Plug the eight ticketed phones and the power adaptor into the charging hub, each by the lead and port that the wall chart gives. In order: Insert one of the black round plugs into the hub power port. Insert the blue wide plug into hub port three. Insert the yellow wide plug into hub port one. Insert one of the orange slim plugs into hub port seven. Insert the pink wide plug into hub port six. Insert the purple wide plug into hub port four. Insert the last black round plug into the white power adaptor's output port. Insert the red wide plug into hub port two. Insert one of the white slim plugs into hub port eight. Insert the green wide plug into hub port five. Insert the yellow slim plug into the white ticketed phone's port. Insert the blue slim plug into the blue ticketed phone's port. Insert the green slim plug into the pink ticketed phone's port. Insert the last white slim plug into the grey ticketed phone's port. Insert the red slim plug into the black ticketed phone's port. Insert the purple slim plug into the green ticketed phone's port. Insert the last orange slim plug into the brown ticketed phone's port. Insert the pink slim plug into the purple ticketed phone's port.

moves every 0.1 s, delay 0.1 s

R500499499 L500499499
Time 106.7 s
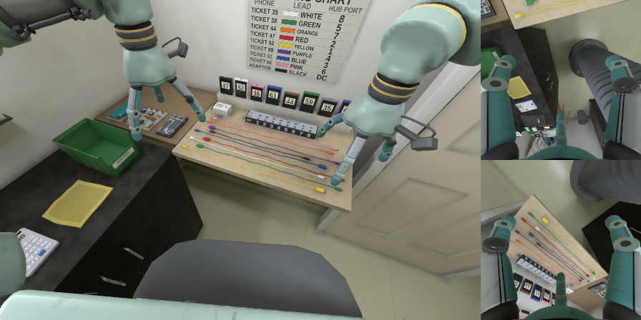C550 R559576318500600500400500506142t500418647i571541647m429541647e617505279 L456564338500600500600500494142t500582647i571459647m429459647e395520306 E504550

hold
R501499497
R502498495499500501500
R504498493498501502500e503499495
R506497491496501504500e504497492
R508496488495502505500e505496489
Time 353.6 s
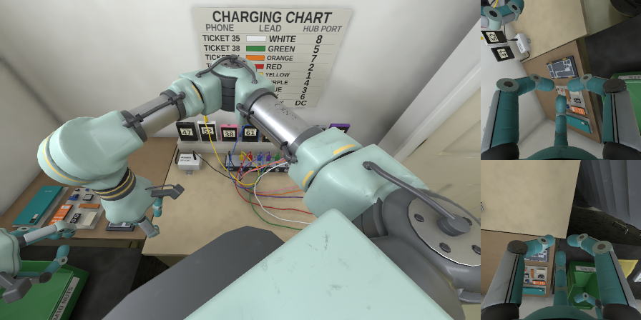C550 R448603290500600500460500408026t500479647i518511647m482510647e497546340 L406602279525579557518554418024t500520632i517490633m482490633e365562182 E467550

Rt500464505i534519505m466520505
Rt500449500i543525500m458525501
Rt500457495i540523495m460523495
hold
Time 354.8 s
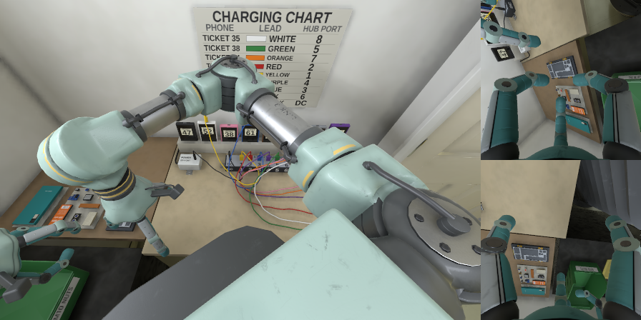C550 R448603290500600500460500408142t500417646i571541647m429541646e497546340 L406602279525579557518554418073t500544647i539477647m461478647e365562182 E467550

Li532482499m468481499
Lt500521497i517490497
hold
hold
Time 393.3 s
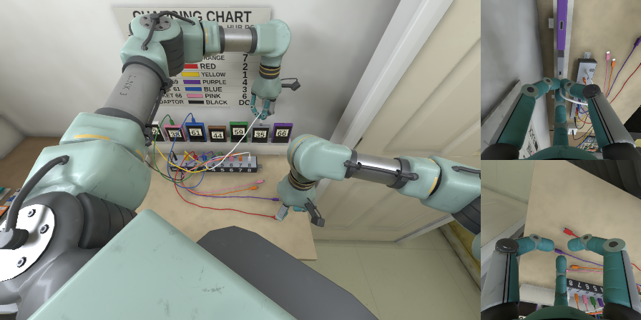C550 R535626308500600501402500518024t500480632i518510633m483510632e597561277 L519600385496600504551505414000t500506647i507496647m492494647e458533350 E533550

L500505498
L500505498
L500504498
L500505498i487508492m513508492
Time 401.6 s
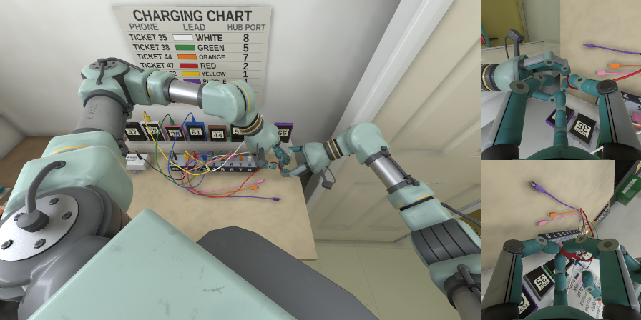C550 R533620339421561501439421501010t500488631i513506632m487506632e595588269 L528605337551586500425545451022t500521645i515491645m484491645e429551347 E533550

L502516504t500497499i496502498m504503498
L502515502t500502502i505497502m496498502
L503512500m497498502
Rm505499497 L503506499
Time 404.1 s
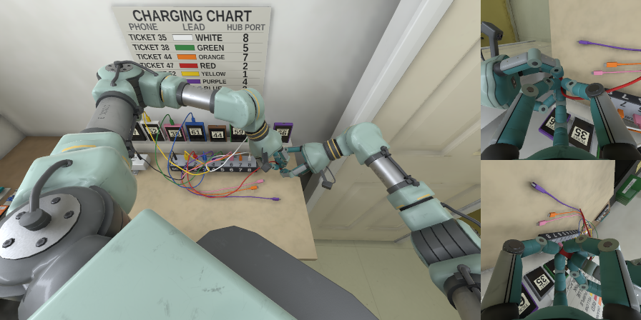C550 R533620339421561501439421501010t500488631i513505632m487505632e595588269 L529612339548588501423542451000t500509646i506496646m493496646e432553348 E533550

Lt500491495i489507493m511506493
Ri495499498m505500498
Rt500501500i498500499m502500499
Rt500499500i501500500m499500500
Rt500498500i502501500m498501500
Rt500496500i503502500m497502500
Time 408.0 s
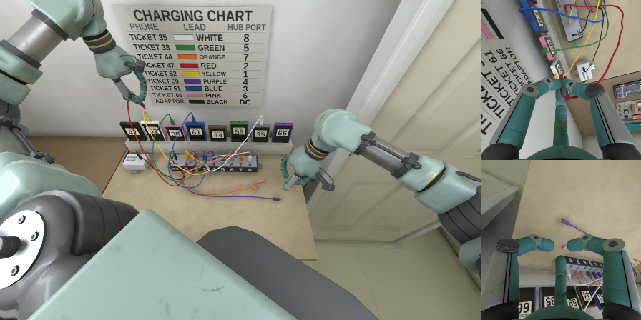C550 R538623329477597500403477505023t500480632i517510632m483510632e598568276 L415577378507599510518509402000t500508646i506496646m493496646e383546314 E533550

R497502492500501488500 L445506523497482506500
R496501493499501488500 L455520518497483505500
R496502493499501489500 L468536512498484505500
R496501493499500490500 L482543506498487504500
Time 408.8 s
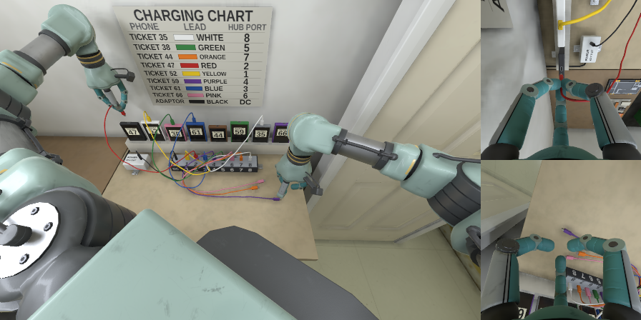C550 R537625326500600500400500507023t500480632i517510632m483510632e592560281 L393594387496600504548505412000t500508646i506496646m493496646e385547315 E533550

Lt500492496m511506493
hold
hold
hold
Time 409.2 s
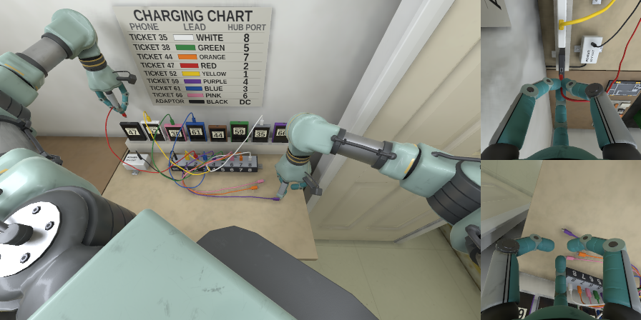C550 R536625326500600500400500507023t500480632i517510632m483510632e591561282 L393595387496600504548506413000t500508646i506496646m493496646e384547315 E533550

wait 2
L501503499498496501500
L501508499496493502500
L501510500495491503500
L501509499496491503500
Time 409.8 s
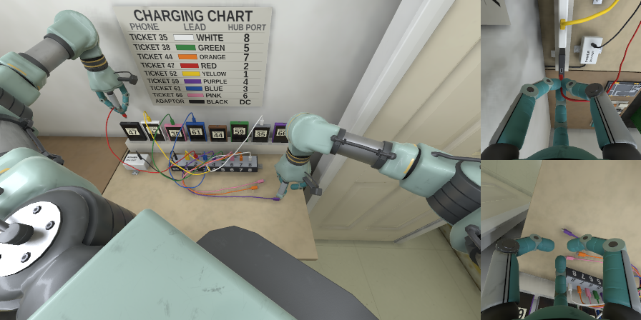C550 R536625326500600500400500507023t500480632i517510632m483510632e591561282 L393597388494600501553504415000t500508646i506496646m493496646e386547318 E533550

L501507499
L501506498
L500505498
L500504497
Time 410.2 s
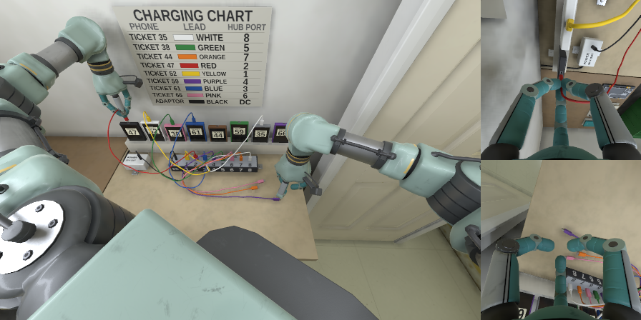C550 R536625326500600500400500507023t500480632i517510632m483510632e591561281 L393600388492600498558503419000t500508646i506496646m493496646e387547319 E533550

L500504498
L501504498t500491495m512507493
L500505499t500489494i487508491m513508491
L500507499i486509490m515509490
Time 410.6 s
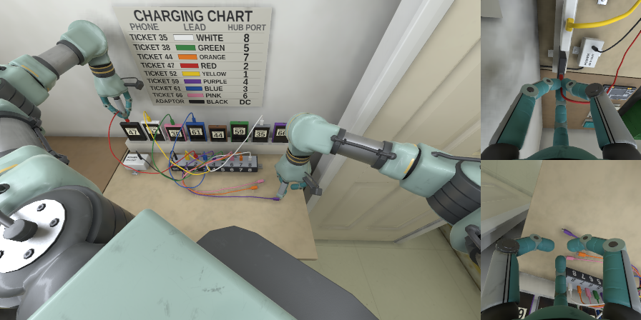C550 R536625326500600500400500507023t500480632i517510632m483510632e591561282 L393601388492600498558503419000t500508646i506496646m493496646e387547319 E533550

L500508499t500488494i485509490
L500508498
hold
L500505498
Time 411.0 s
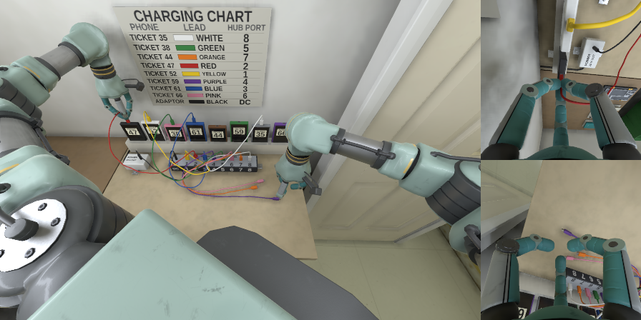C550 R536625326500600500400500507023t500480632i517510632m483510632e591561282 L393602389492600499558503419000t500508646i506496646m493496646e387548320 E533550

hold
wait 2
R500502499t500504500i497499500m503499500 L500502498
R499505499t500502499i498499499m502499499 L500499498t500494496i491506494m509506494
R499509499t500503500i498499500m502499500 L500498498t500505499i503499498m498499498
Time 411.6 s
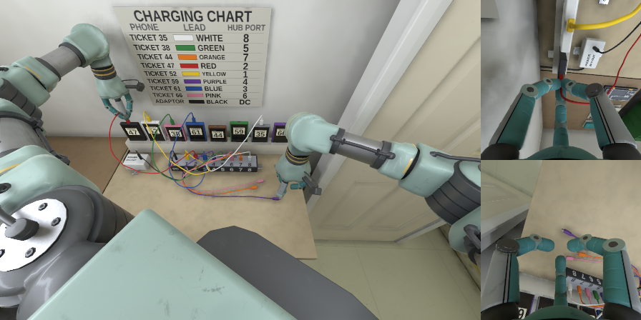C550 R536626326500600500400500507021t500482632i516509632m484509632e590561282 L393602389492600499558503419000t500508646i506496646m493496646e387548320 E533550

R498511499t500501499i498499499m502499499 L500497498t500512501i511494501m490494501
R499513499500501500500t500503499i496498498m504498498 L500491498t500512501i512493501m488493501
R499514498t500499500i500499500m500500501 L502482496500501499500t500510501i510494502
R499513498t500501499i498499499m502499499 L505468489502508497500t500503500i504497501m495497501
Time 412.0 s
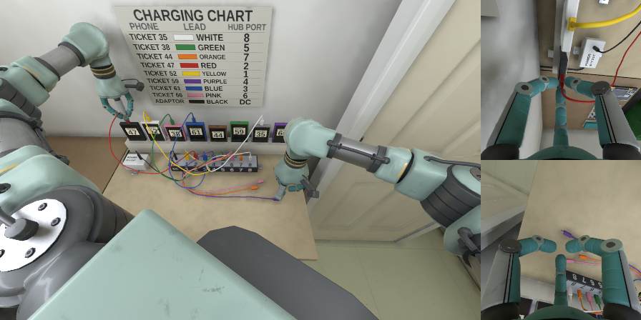C550 R536630326500600499400500507015t500485631i513508631m487508631e590565281 L393601388492600498558503419021t500519647i515491646m485491646e387547318 E533550

R499513498t500500501i500500501m500500501 L511460481505515494500i501499500
R498513498t500502499i497499499m503498498 L525464473507523492500
R498514498t500502500i497498499 L540477469508526490500
R498513499t500499501i502501501m499501501 L553489467508527490500m501501500
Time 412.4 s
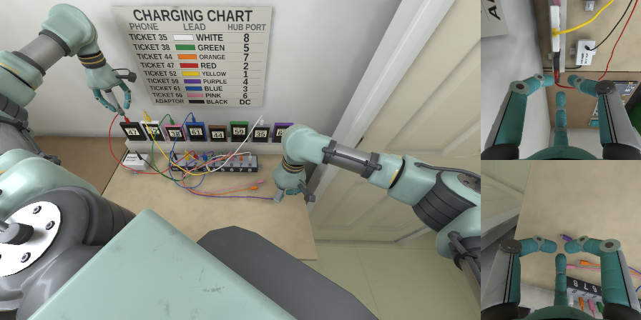C550 R535635326500600499400500508012t500485631i512507631m488507631e589568281 L399590382499600505542505409026t500521646i518489647m482489647e381547311 E533550

R499514499 L559495468508527490500
R499512500501501500500i503502502e495509500 L561498469508527490500e492507486
R500511499e495512499 L561499469508527490500e494507490
R499513499 L561499469507527489500e496506493
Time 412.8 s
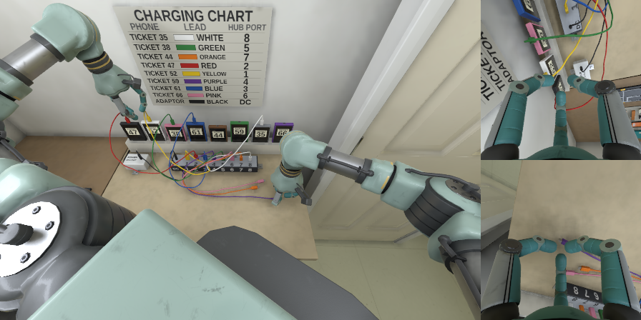C550 R534640326500600500400500508016t500484633i514508632m487508632e588572281 L419588372514598513511512401025t500521646i518489646m482490647e377550305 E533550

R500516498 L560499468507527490500e499505496
R500514498 L560501469507527490500
R500511498 L560504469508526490500
L560508470507526490500
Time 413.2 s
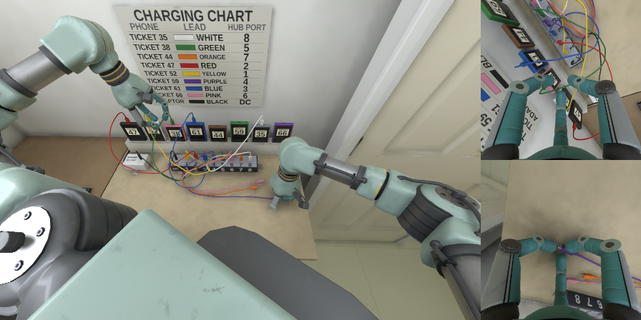C550 R534646326500600500400500509016t500484633i514508632m486508632e587577280 L440589362529594515481521404025t500521646i518489646m483490647e376551303 E533550

L559512470507525490500
L559514470507525490500
L558515470507525490500
L559515471508525490500
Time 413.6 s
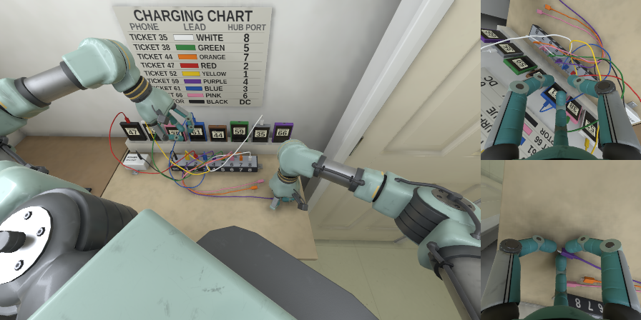C550 R534647326500600500400500509016t500484633i514508632m486508632e586577280 L461593352544589512456533416025t500521646i518489646m483490647e378550306 E533550

L559515471508525490500
L559516471508525490500
L557515471507524491500
L549513475506521492500
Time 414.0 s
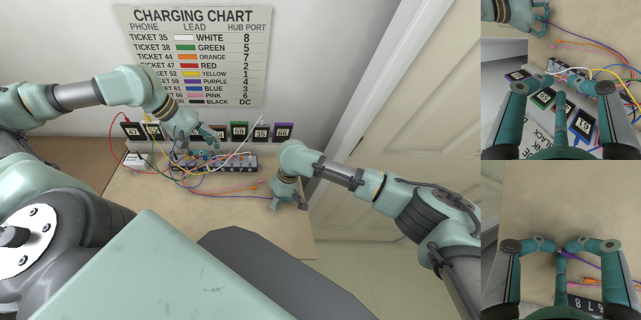C550 R534647326500600500400500509016t500484633i514508632m486508632e586577280 L482598342556583505438546436025t500521646i518489646m483490647e384549316 E533550

L538510480504516493500
L522505488503509496500
hold
L503499497501501499500
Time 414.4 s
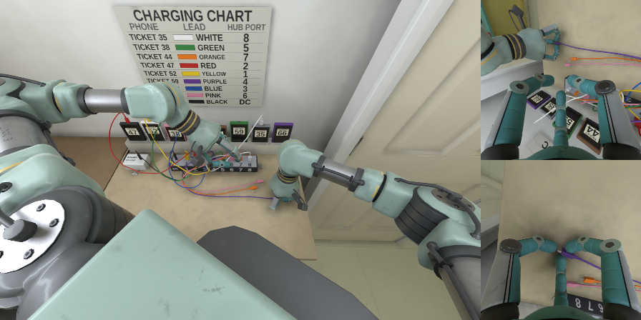C550 R534647326500600500400500509016t500484632i514508632m486508632e586577280 L494602336562579499431553450025t500521646i518489646m483490647e389548322 E533550

hold
hold
Rt500504500i497498500m503498500
Rt500505500i496497500
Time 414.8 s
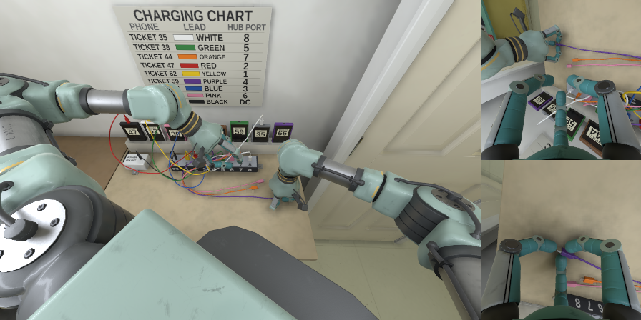C550 R534647326500600500400500509016t500484632i514508632m486508632e586577280 L494602336562578499432554451025t500521646i518489646m483490647e389548322 E533550

Rt500505500m504498500
Rt500505500i496498500m504498500
Rt500502500i496498500m504498500
R500500499t500500499i498499499m501499499
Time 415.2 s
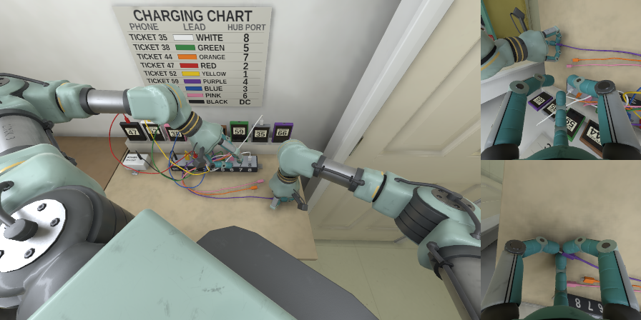C550 R534646326500600500400500509007t500489633i510506633m490506633e586577280 L494602336562578499432554451025t500521646i518489646m483490647e389548322 E533550

R500500499t500502497i495497496m504497496
Rm504498496
R501499499i496498497
Rt500502499i496499497
R501498498
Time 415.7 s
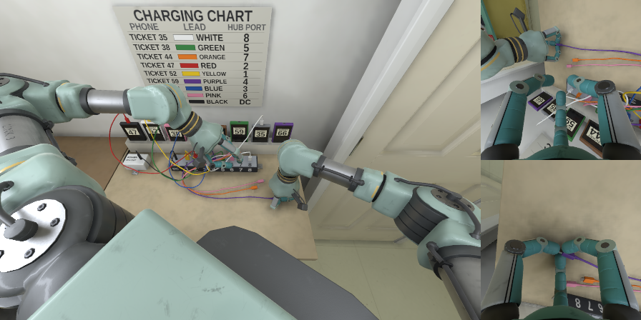C550 R534647326500600500400500509006t500489631i510505632m489505632e586577280 L494602336562578499432554451025t500521646i518489646m483490647e389548322 E533550

hold
hold
hold
R500495499i495499497 L505498498t500503500i503499500m496498500
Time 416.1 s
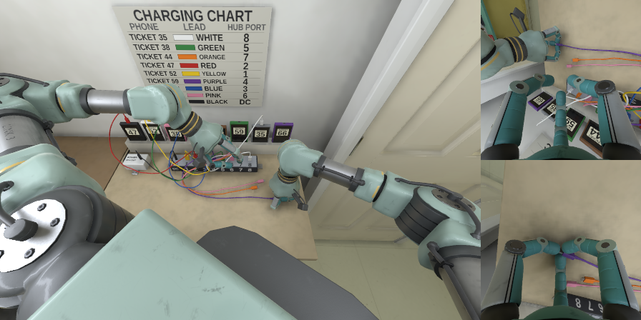C550 R534647326500600500400500509006t500490632i510505632m490505632e586577280 L494602336562578499432554451025t500521646i518489646m483490647e389548322 E533550

R500491499500500501500 L512498498
R500484500500500503500 L520498498t500503500m497498500
R501478501500499506500 L525499498
R502474505501499512500 L527499498
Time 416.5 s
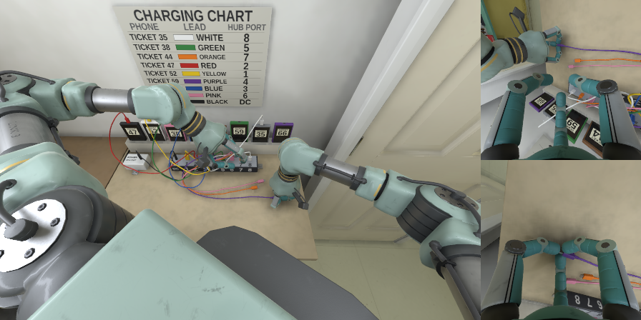C550 R534644326498600500400498508006t500490631i510505632m489505632e588575280 L499602336562578499431554451031t500524647i520488647m479488647e394548327 E533550

R502473509501499519500 L528498498
R502475510501499524500t500501500m505499497 L528498497
R502477511501498526500 L528497497
R502478511502498526500 L527498497500500501500
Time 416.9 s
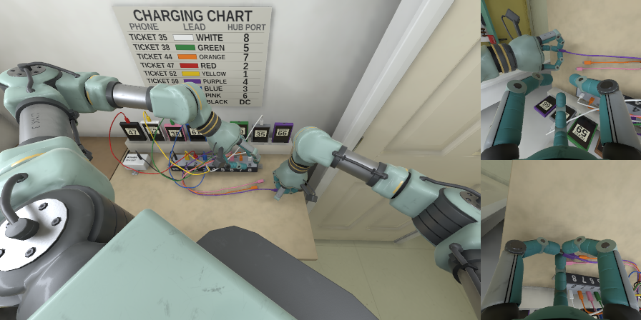C550 R534635330476597501403476507006t500490632i510505632m490506632e595576275 L508602335562578498431553451032t500524646i521488647m479488647e403547334 E533550

R502479511502498526500 L527498498
R502479511502498526500i495500497 L527498498
R502480512501498527500 L527498498501500500500
R501480512502498527500 L527498497
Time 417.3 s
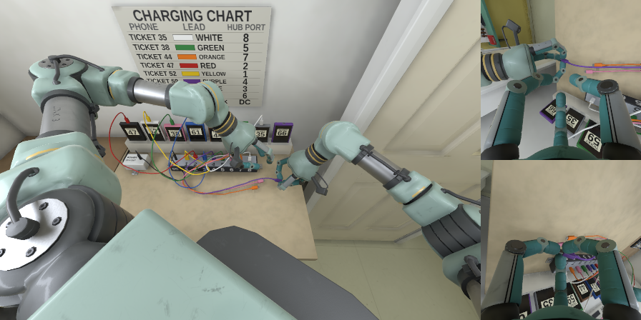C550 R533627334447585501415447504006t500490632i510505632m490506632e598582271 L517601335561579498431553451032t500524646i521488647m479488647e413546341 E533550

R501481511502499526500i494499497 L527498497
R500484508502499521500 L523498497
R501487506501499516500 L518498498
R500491503501499510500
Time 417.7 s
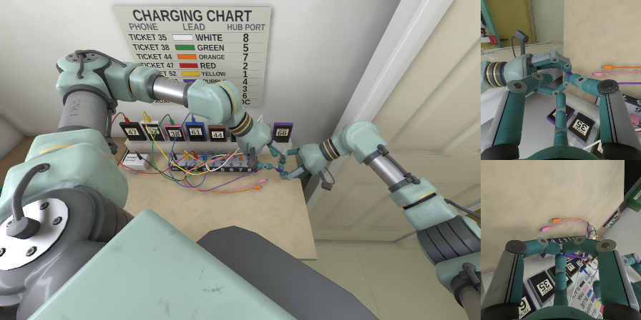C550 R533621338425566501434425501006t500490632i510505632m490506632e596586270 L526601335561579499431553451032t500524646i521488647m479488647e422546345 E533550

L504498498
hold
Rt500499500
hold
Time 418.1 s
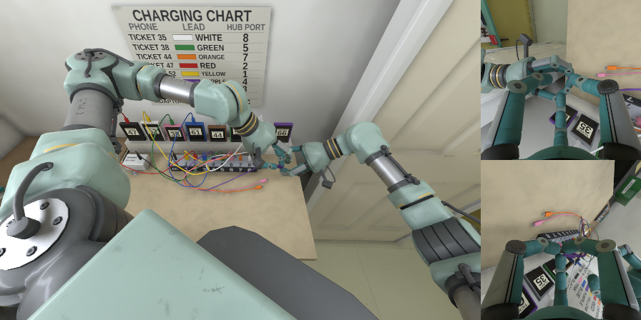C550 R532619339421561501439421501006t500490632i510505632m489506632e595587270 L528601335561579499431553451032t500524646i521488647m479488647e423546345 E533550

Rm506499496
Rt500502499i496499498m504498498
L500500499499499499500t500499499i498501499m502501499
Ri496499497 L498502500497496498500t500495498i493504497m507504497
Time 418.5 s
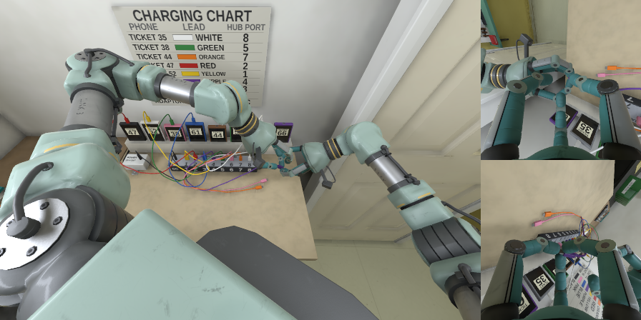C550 R533620339421561501439421501006t500490631i510505632m489505632e595587270 L528601335561579499431553451032t500524646i521488647m479488647e423546345 E533550

Rm504499497 L497504501494492496500t500499500i498501500m502501500
L496506501491488494500t500495499i494503498m506504498
L495507502489486492500t500492497i490506495m510506495
L495508502488485492500t500501500i500500501m500500501
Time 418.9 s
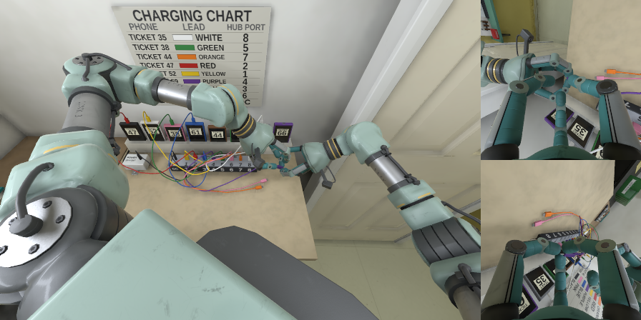C550 R533620339421561501439421501005t500491631i510505632m489505632e595587270 L527603336566576499439552440021t500520645i515491645m484491645e418550343 E533550

L495508503488485492500t500498499i497502499m503502499
L496508502489486492500t500506503i506496504m494496504
L496508503489486492500t500502502i505497502m495497502
Rm505499497 L496508502489486493500t500502502m495497502
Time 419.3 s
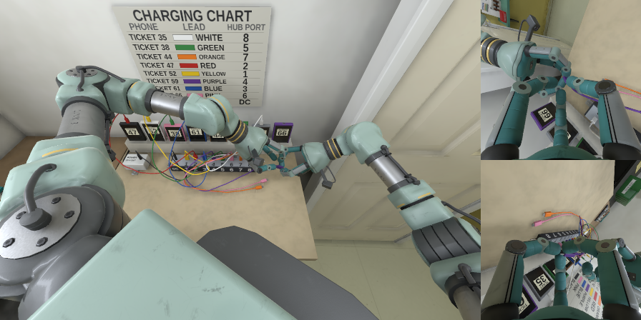C550 R533620339421561501439421501005t500491631i510505632m489505632e596587270 L526606338573569501456548424019t500520645i514492645m486492645e413555340 E533550

L497509502491489494500
L502511500
L506512499e508508503
L509511498500499500500e511505506
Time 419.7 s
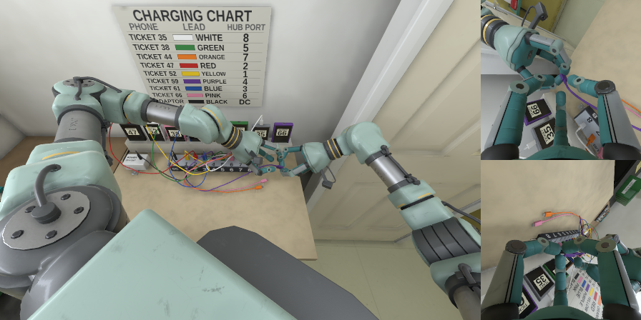C550 R533620339421561501439421501005t500491631i510505632m489505632e596587270 L525610339577564504469542415025t500521647i518490646m482490646e412559339 E533550

Ri495499497 L508507499
hold
hold
Rm505499497
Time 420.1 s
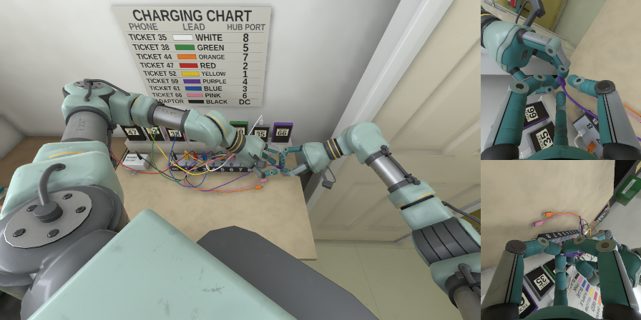C550 R533620339421561501439421501005t500491631i510505632m489505632e595587270 L527612339577564504469542415025t500521647i518490646m482490646e413559340 E533550

hold
hold
Lt500495500i496502500m504502500
Rt500500501
Lt500495500i496502500m504502500
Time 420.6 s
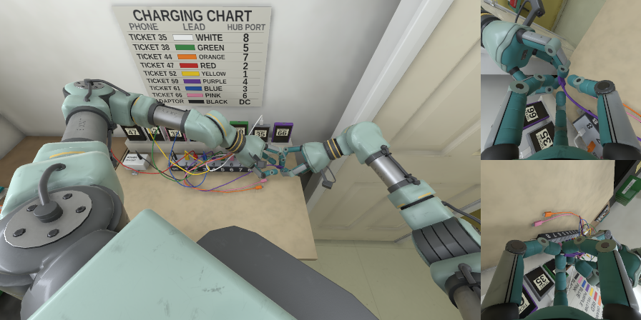C550 R533620339421561501439421501005t500491631i510505632m489505632e596587270 L527612339577564504469542415022t500518647i516490646m483490646e414559340 E533550

Lt500495500i496502500m504502500
Rt500500499 Lt500495500i496502500m504502500
Ri495500498 Lt500495500i496502500m504502500
Lt500495500i496503500m504503500
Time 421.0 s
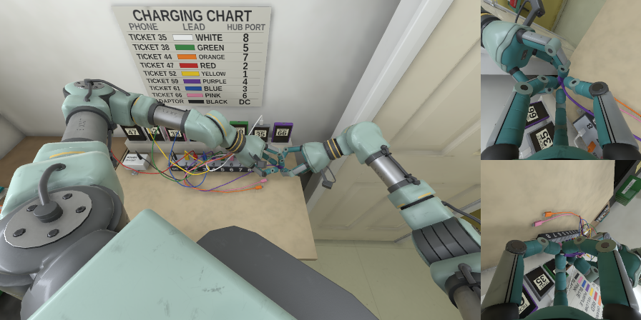C550 R533620339421561501439421501006t500490631i510505632m489505632e596587270 L527612339577564504469542415011t500512647i512493646m488493647e414559340 E533550

Lt500495500i496503500m504503500
Lt500499500i496503500m504503500
Ri495499497 Li496503500m500500499
Lt500497499i499501500m502502499
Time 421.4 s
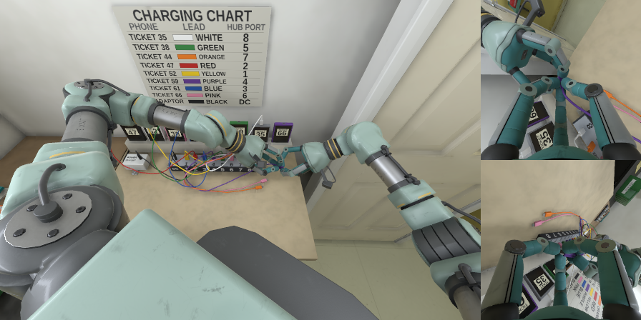C550 R533620339421561501439421501006t500490631i510505632m489505632e595587270 L527612339577564504469542415004t500510648i508496647m491494648e414559340 E533550

Lt500492496i493504495m508505495
Lt500487494i488507492m514508492
Li489506492
Lt500489495
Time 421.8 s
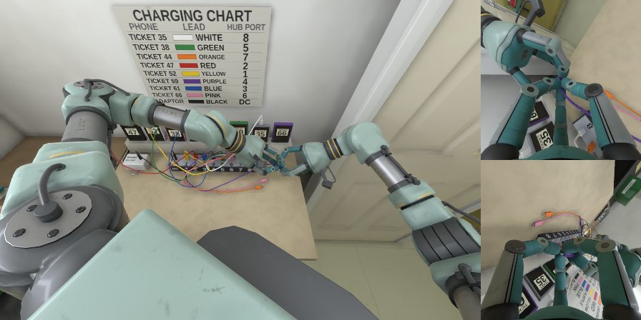C550 R533620339421561501439421501006t500490631i510505632m489505632e595587270 L527612339577564504469542415000t500508647i505497645m492494647e414559340 E533550

Rm506500496
Li491505495
hold
Rt500500501i496499498m505501497
Rt500499501i496500498 Lt500489494i490506494m513509492
Ri498500499m502500499 Lt500490494i491505494
